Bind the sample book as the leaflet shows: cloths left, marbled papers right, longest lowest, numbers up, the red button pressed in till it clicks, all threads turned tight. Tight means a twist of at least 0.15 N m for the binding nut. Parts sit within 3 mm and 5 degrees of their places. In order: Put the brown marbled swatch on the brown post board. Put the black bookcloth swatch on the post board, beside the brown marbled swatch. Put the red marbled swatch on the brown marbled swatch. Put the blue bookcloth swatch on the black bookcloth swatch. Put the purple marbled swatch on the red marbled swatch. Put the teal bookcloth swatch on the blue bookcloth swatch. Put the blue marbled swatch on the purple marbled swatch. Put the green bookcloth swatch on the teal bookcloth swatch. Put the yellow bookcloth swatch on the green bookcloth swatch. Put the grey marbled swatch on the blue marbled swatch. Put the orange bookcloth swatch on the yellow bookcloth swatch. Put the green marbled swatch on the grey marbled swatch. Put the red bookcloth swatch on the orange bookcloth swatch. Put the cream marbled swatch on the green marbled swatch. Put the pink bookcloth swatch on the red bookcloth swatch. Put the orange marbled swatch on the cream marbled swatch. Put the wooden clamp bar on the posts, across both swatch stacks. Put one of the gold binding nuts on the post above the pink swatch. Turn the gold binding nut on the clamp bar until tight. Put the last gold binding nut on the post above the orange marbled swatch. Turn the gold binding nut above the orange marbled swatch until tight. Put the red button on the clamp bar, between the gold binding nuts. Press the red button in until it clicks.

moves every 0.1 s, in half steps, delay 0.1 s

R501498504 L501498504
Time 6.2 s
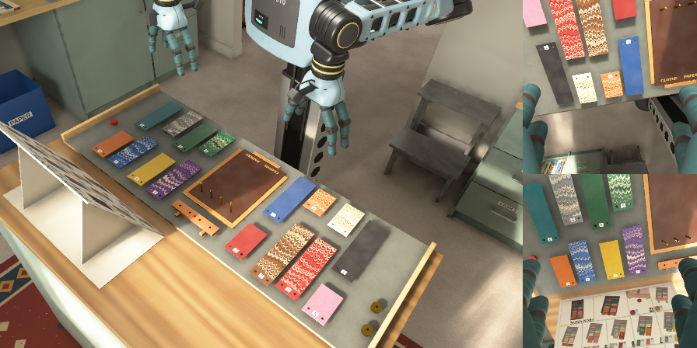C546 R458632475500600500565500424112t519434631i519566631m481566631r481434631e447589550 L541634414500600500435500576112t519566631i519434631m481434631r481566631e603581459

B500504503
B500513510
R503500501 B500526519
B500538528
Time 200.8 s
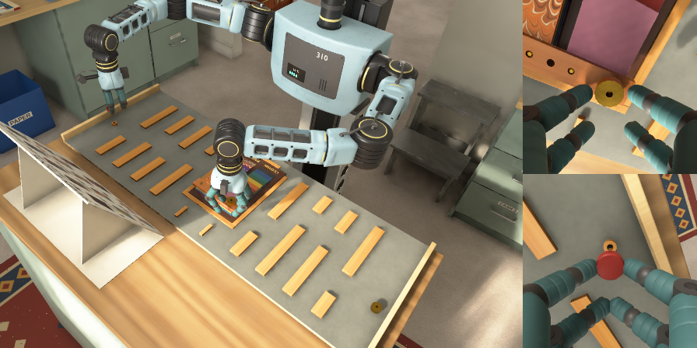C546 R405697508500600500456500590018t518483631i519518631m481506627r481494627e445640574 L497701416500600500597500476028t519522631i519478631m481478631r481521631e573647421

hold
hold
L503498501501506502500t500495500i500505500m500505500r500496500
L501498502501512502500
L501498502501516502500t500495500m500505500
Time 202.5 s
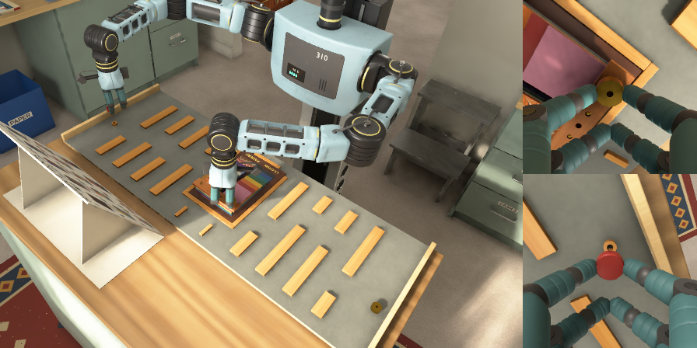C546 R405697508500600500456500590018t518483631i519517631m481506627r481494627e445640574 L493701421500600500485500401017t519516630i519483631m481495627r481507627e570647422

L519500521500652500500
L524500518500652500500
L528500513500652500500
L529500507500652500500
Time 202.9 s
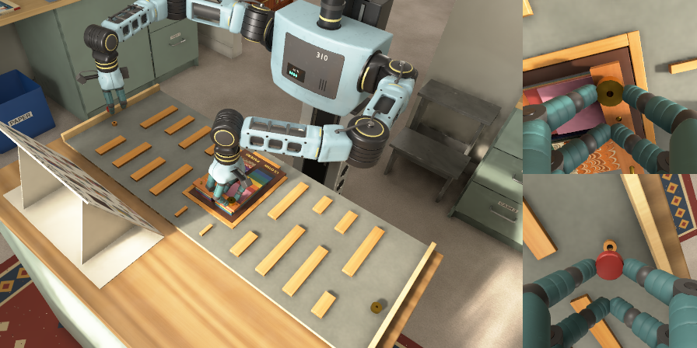C546 R405697508500600500456500590018t518483631i519517631m481506627r481494627e445640574 L495701425500600500414500449017t519516630i519483631m481495627r481507627e572647421

L530498502500652500500
L530498495500650500500
L527500490500650500500
L523500485500652500500
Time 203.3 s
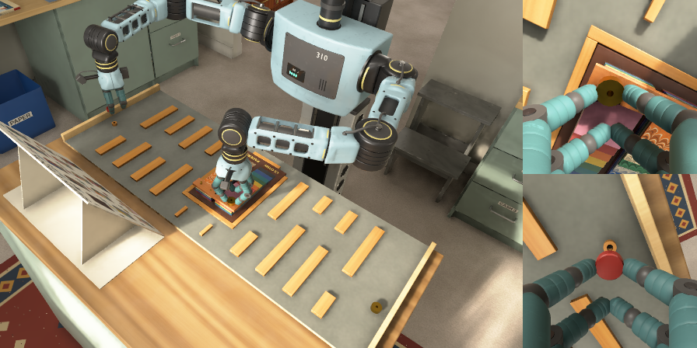C546 R404697508500600500456500590018t518483631i519517631m481506627r481494627e445640574 L500701425500600500406500533017t519517630i519483631m481495627r481507627e576647419

L521500481500652500500
L516500477500652500500
L510500475500652500500
L504500473500652500500
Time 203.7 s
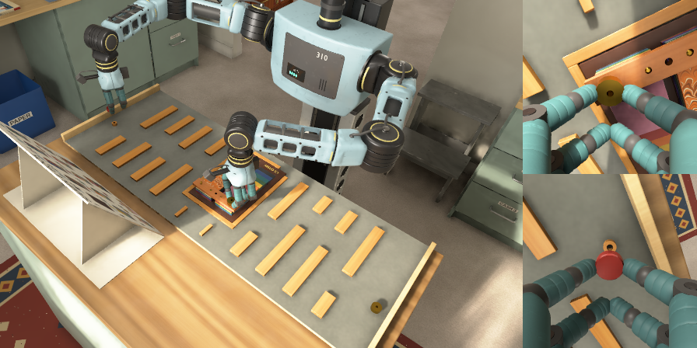C546 R404697508500600500456500590018t518483631i519517631m481506627r481494627e445640574 L503701423500600500465500594017t519516630i519483631m481495627r481507627e580647418

L500500474500652500500
L494500476500652500500
L489500479500652500500
L483500485500652500500
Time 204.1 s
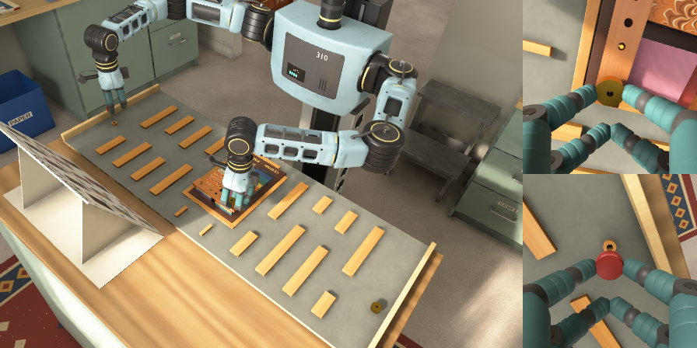C546 R405697508500600500456500590018t518483631i519517631m481506627r481494627e445640574 L502701418500600500550500586017t519516630i519483631m481495627r481507627e579647418

L482500490498644501500
L487500494498604501500
hold
hold
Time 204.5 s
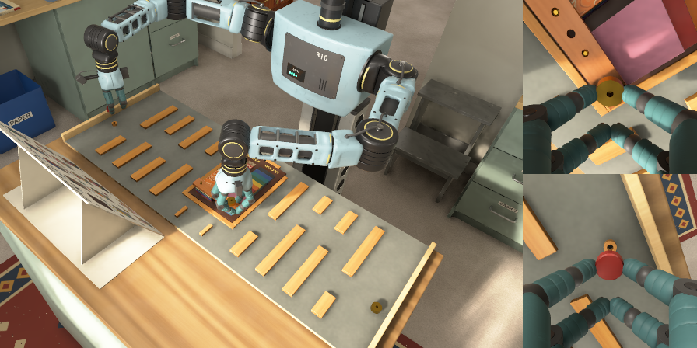C546 R405697508500600500456500590018t518483631i519517631m481506627r481494627e445640574 L499701416500600500597500523017t519516630i519483631m481495627r481507627e576647419

L503498501500504500500
hold
hold
hold
L504496502500492500500t500495498i500508497m500503499r500497499
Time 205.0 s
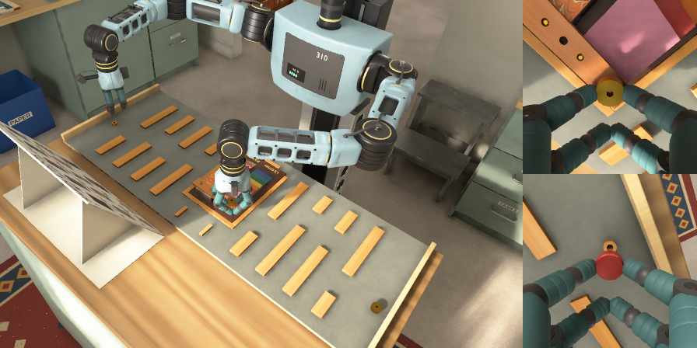C546 R404697508500600500456500590018t518483631i519517631m481506627r481494627e445640574 L499701416500600500599500515017t519516630i519483631m481495627r481507627e575647420

L507494503500478500500t500499500i500499500m500499500r500499500
L512494504500440500500t500502500i500498500m500498500r500502500
L519494507500402500500t500504500i500496500m500496500r500504500
L522496512500372500500t500504500m500496500r500504500
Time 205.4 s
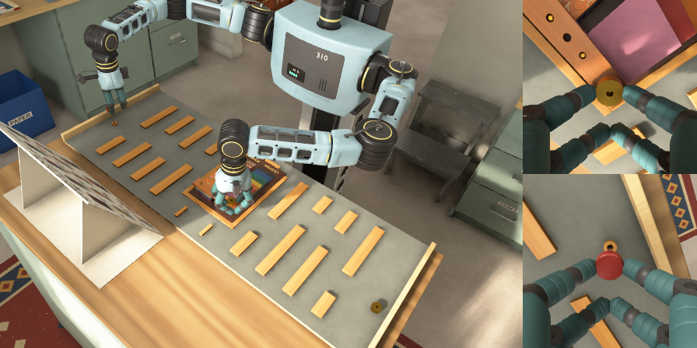C546 R405697508500600500456500590018t518483631i519517631m481506627r481494627e445640574 L499701416500600500596500527021t519518631i519481631m481493627r481508628e576647419

L522498515500360500500m500497500
L518500520500358500500t500501500m500492502r500507502e513496494
L514500522500356500500m500491503r500508502
L508500523500356500500m500491503r500508502
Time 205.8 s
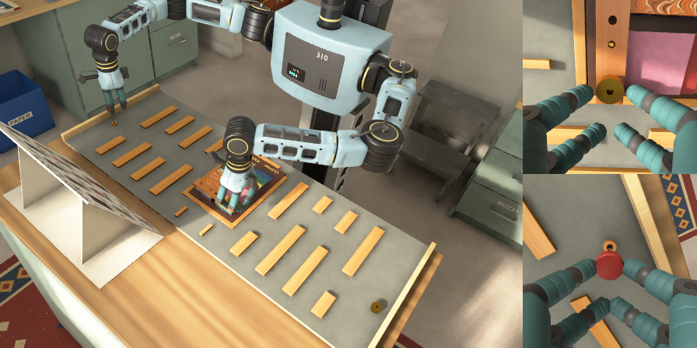C546 R405697508500600500456500590018t518483631i519517631m481506627r481494627e445640574 L502700418500600500551500586027t519522631i519478631m481488628r481512628e579647418

L504498524500356500500m500494502r500506502
L498498525500356500500m500496501
L494500523500356500500
L489500519500356500500
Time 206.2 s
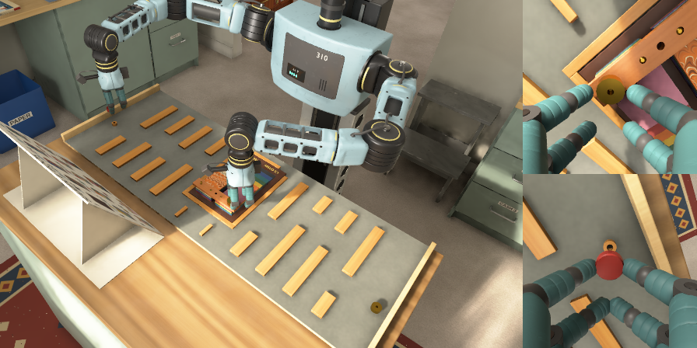C546 R405697508500600500456500590018t518483631i519517631m481506627r481494627e445640574 L503700422500600500471500596027t519522631i519478631m481480631r481520631e579647418

L485500517500358500500r500501500
L483498514500358500500
L479498509500356500500m500499500
L479498504500356500500
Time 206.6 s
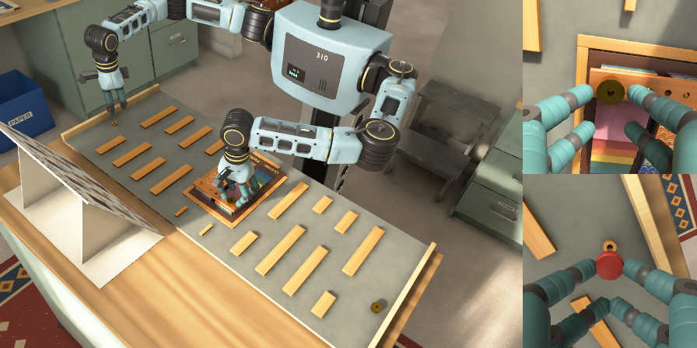C546 R405697508500600500456500590018t518483631i519517631m481506627r481494627e445640574 L500700425500600500410500543027t519522631i519478631m481479631r481521631e577647419

L480500499500356500500
L480500494498358501500
L482500488498356501500
L485498484498356501500
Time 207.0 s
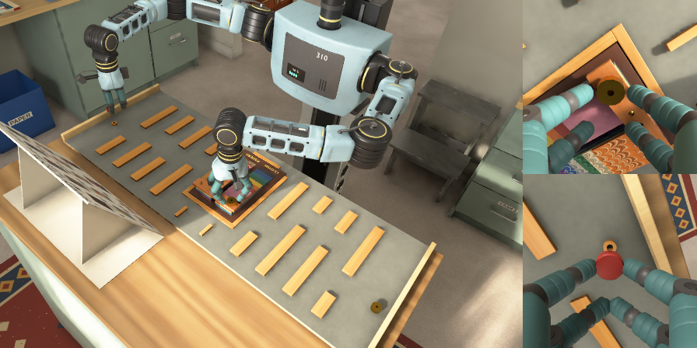C546 R404697508500600500456500590018t518483631i519517631m481506627r481494627e445640574 L496700425501600500407501462027t519522631i519478631m481478631r481522631e573647421

L488498482500356500500
L492498481500358500500
L497498478500358500500
L504500476498356501500
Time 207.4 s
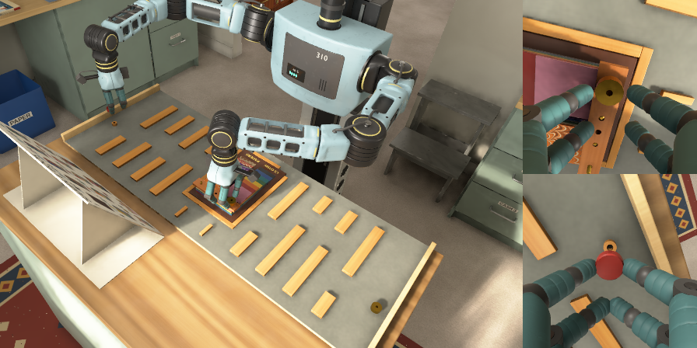C546 R405697508500600500456500590018t518483631i519517631m481506627r481494627e445640574 L493700422501600500466500406027t519522631i519478631m481478631r481522631e570647422

L508500476498356501500
L512500478500356500500
L516498480500358500500
L522502486500358500500
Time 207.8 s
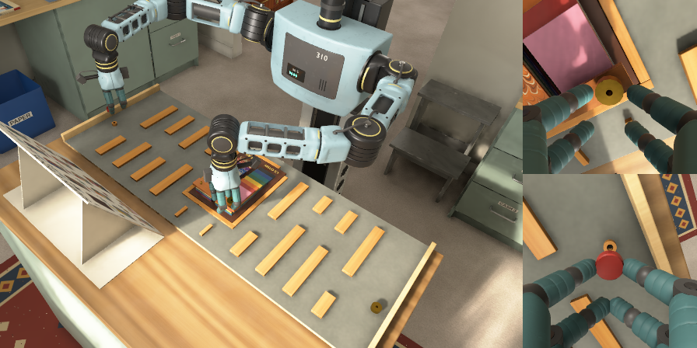C546 R405697508500600500456500590018t518483631i519517631m481506627r481494627e445640574 L494700418500600500546500411027t519522631i519478631m481478631r481522631e570648422

Rt500511496i500483493 L522504490500364500500e516500492
L518504495500402500500e513496494
hold
L506500501500482500500
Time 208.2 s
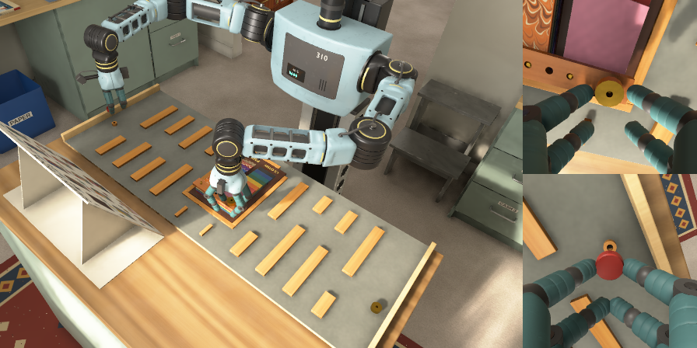C546 R405697508500600500456500590018t518483631i519517631m481506627r481494627e445640574 L496701416500600500595500468027t519522631i519478631m481478631r481522631e573648421

hold
hold
hold
L503498501501506502500t500496500i500505500m500504500r500495500
L503498501501512502500
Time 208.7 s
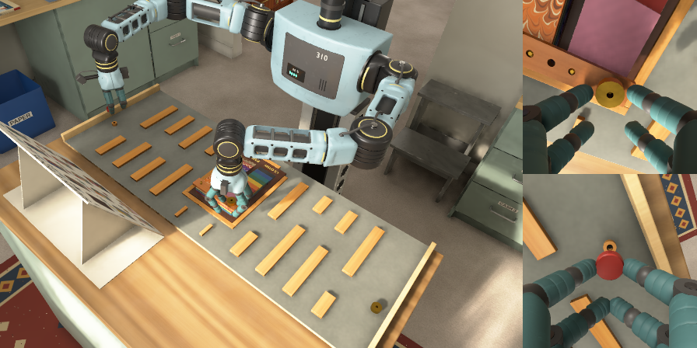C546 R404697508500600500456500590018t518483631i519517631m481506627r481494627e445640574 L497701416500600500597500476027t519522631i519478631m481478631r481522631e573647421

L501498502500516500500t500496500i500505500m500504500r500495500
L501498502500518500500t500501500i500500499m500504500r500496500
L500498500498520501500t500501500i500502499m500502500r500499500
L498498501498530501500t500496499i500508498m500505498r500495498
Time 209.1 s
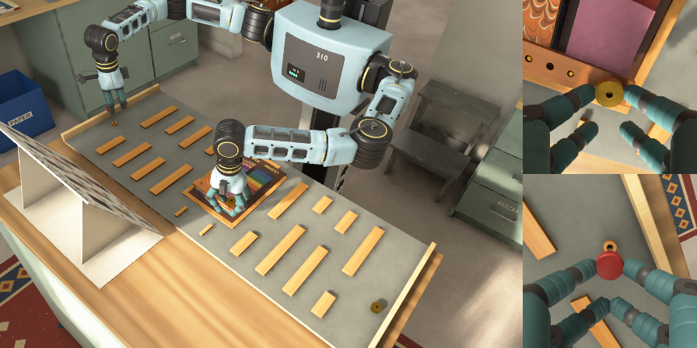C546 R404697508500600500456500590018t518483631i519517631m481506627r481494627e445640574 L496701416500600500595500469022t519519631i519481631m481482631r481516631e573647421

L493498504500564500500t500491497i500514495m500510496r500489495
L488498510500604500500t500489496i500518493m500514494r500485494
L487498516500634500500t500491497r500489496
L487498520500648500500t500491497i500517494
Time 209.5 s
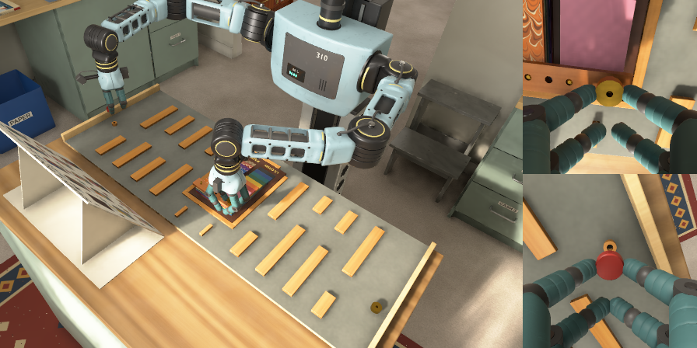C546 R404697508500600500456500590018t518483631i519517631m481506627r481494627e445640574 L495701417500600500580500440017t519516630i519483631m481491628r481507627e572647421

L492498524500652500500m500505498
L498498525500652500500
L505498526501652502500
L509498525501652502500
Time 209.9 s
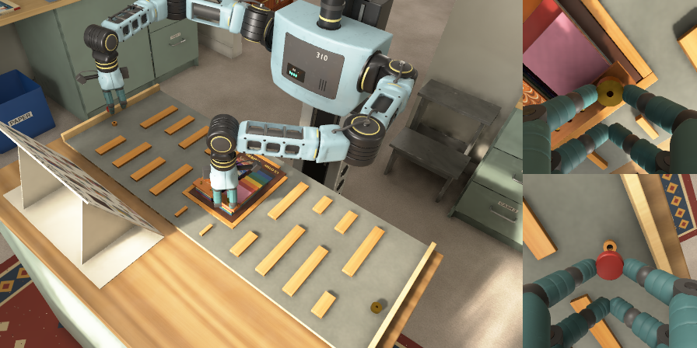C546 R404697508500600500456500590018t518483631i519517631m481506627r481494627e445640574 L493701420500600500507500400017t519517630i519483631m481493627r481505627e570647422

L515498523501652502500
L519498521500652500500
L524498518498652501500
L528498513500652500500
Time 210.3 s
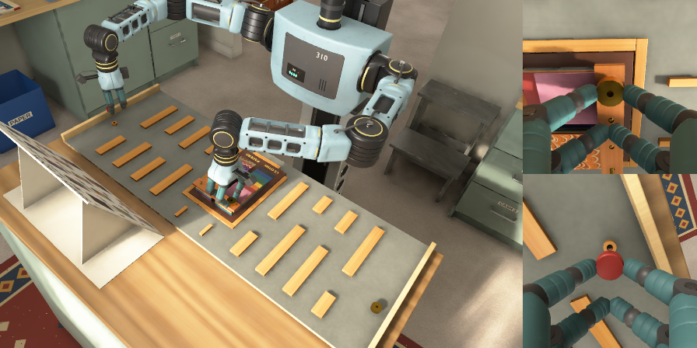C546 R404697508500600500456500590018t518483631i519517631m481506627r481494627e445640574 L494701424500600500428500431017t519517630i519483631m481493627r481505627e572647421

L530498506500652500500
L530498502500652500500
L528498496500652500500
L527498490500652500500
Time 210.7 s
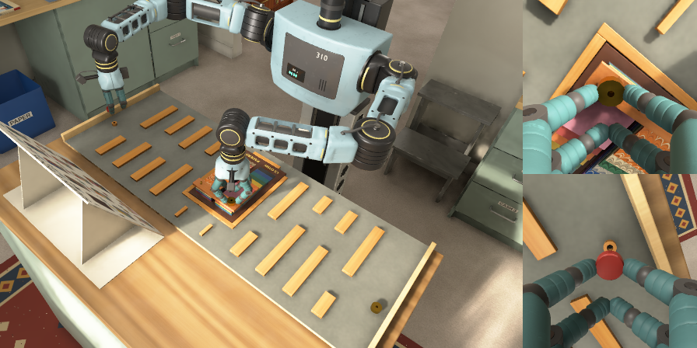C546 R404697508500600500456500590018t518483631i519517631m481506627r481494627e445640574 L499701426500600500401500512017t519517630i519484631m481493627r481505627e575647420

L523498485500652500500
L521498481500652500500
L516498477500652500500
L511498476500652500500
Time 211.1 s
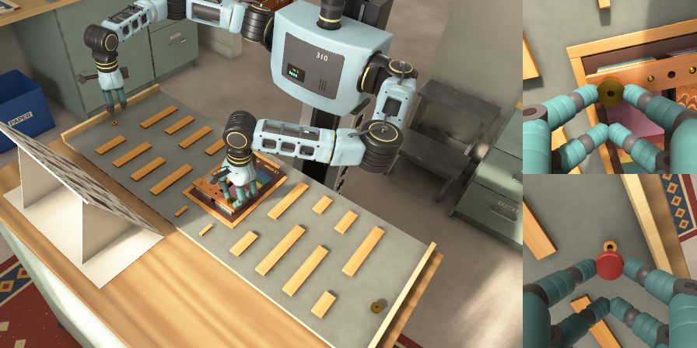C546 R404697508500600500456500590018t518483631i519517631m481506627r481494627e445640574 L502701423500600500446500584017t519517630i519484631m481493627r481505627e579647418

L505498475500650500500
L500498474500652500500
L495498477498652501500
L489498479498652501500
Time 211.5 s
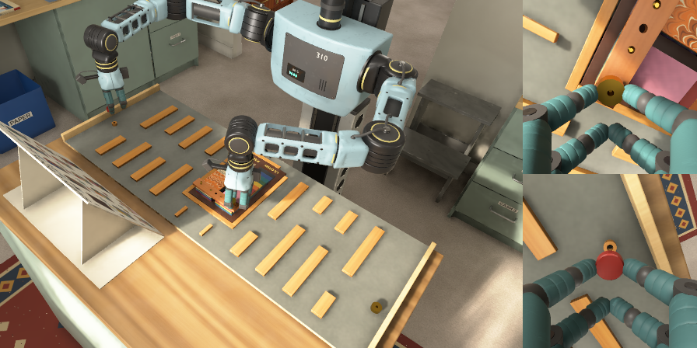C546 R404697508500600500456500590018t518483631i519517631m481506627r481494627e445640574 L503701419500600500530500595017t519517630i519484631m481493627r481505627e580647418

L483498485499652503500
L482498490500644500500
L488498496500604500500
hold
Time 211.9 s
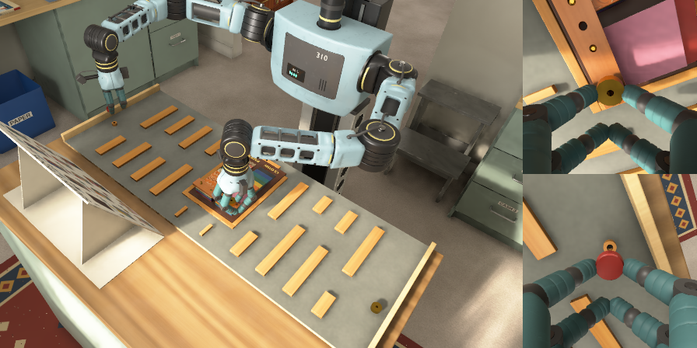C546 R405697508500600500456500590018t518483631i519517631m481506627r481494627e445640574 L500701416500600500592500538017t519517630i519484631m481493627r481505627e577647419

hold
hold
L504498502
hold
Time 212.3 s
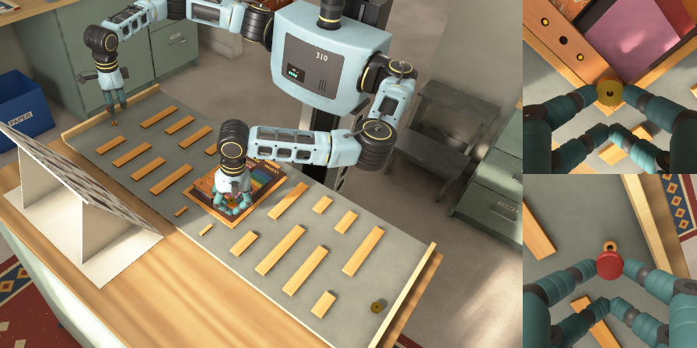C546 R404697508500600500456500590018t518483631i519517631m481506627r481494627e445640574 L499701416500600500599500515017t519517630i519483631m481493627r481505627e576647419

L504496502500496500500t500495499i500509497m500503499r500498499
L506494501500490500500t500499500i500499500m500501500r500501500
L511492502500462500500t500502500i500498500m500498500r500502500
L518494505501420502500t500504500i500496500m500496500r500504500
L520496508501384502500m500496500
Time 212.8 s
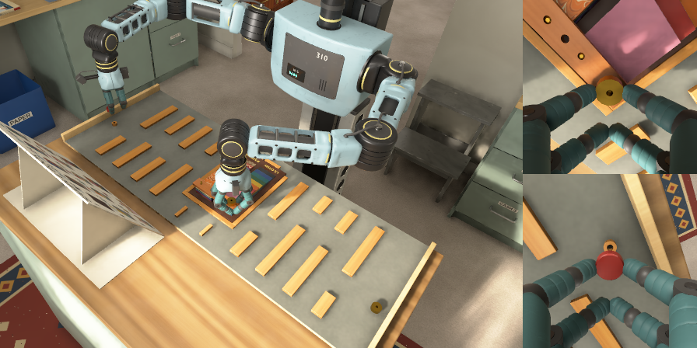C546 R405697508500600500456500590018t518483631i519517631m481506627r481494627e445640574 L499701416500600500598500521020t519518631i519481631m481492627r481507627e576647419

L520498513500364500500e517496493
L518498517500358500500m500495501r500507501e511494495
L516498521500358500500m500493502r500509502
L511500524500358500500m500492503r500509503
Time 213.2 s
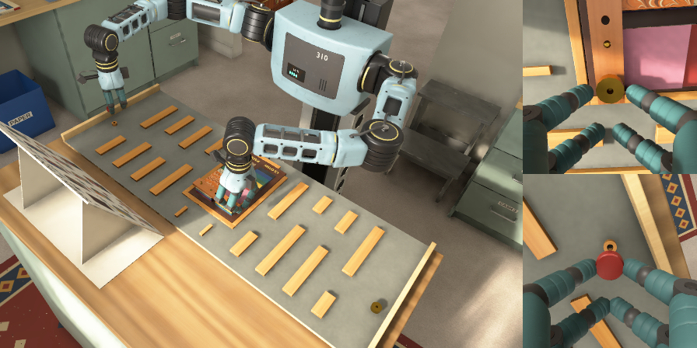C546 R405697508500600500456500590018t518483631i519517631m481506627r481494627e445640574 L502700418500600500560500580026t519521631i519479631m481488628r481511628e579646418

L506500524500356500500t500501500m500494502r500507502
L502500525500356500500m500496502r500505502
L496498524501356502500m500497501
L491498523501356502500
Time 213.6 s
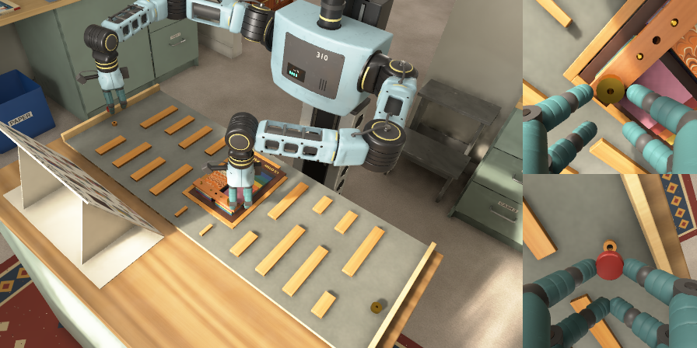C546 R405697508500600500456500590018t518483631i519517631m481506627r481494627e445640574 L503700422500600499481501598027t519522631i519478631m481480630r481520630e580646418

L486498519501356502500
L484500515502358499500
L481500510502358499500
L480500506500356500500
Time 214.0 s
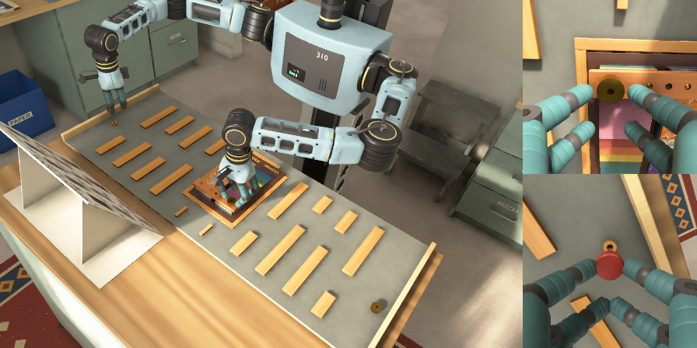C546 R405697508500600500456500590018t518483631i519517631m481506627r481494627e445640574 L501700425500600500415500552027t519522631i519478631m481479631r481521631e577647419

L479498502500356500500
L481498496500356500500
L481498493500358500500
L482500488500358500500
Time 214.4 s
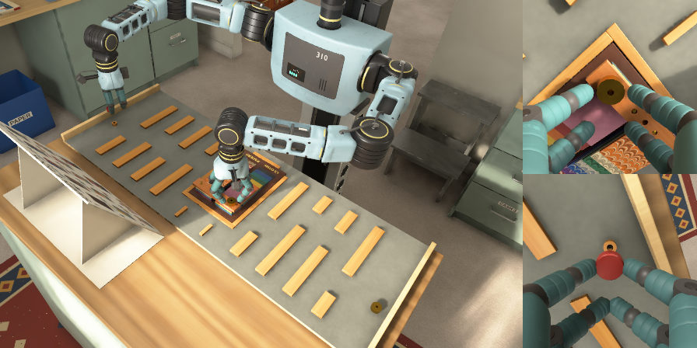C546 R405697508500600500456500590018t518483631i519517631m481506627r481494627e445640574 L497700425500600500404500472027t519522631i519478631m481478631r481521631e573647421

L485500484500358500500
L490500481500356500500
L495498477500356500500
L501498476498356501500e494494502
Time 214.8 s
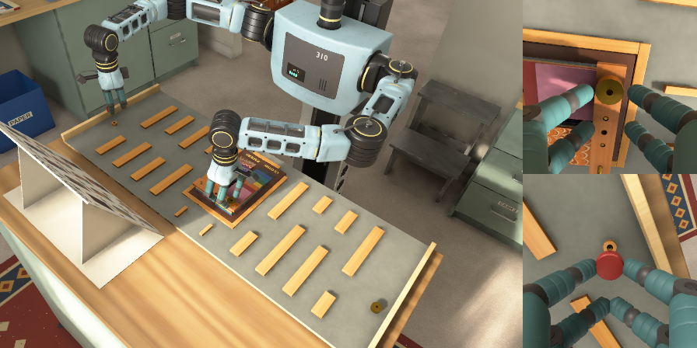C546 R404697508500600500456500590018t518483631i519517631m481506627r481494627e445640574 L494700423500600501456501410027t519522631i519478631m481478631r481521631e570647422

L506498477500358500500e499492498
L511498476500358500500
L515498478500356500500
L518500483500356500500
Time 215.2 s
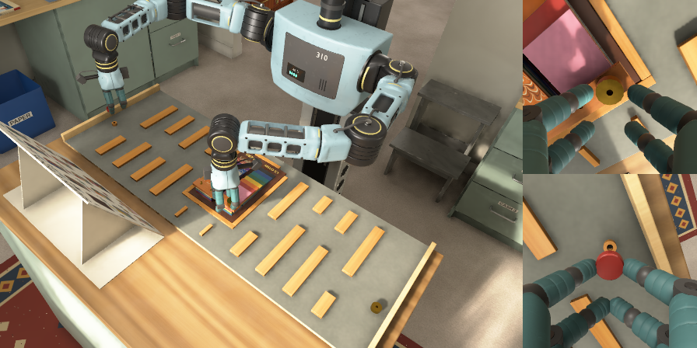C546 R405697508500600500456500590018t518483631i519517631m481506627r481494627e445640574 L494700419500600500536500407027t519522631i519478631m481478631r481521631e571646422

L521504489500356500500
L522504493500382500500
L516504495500426500500
hold
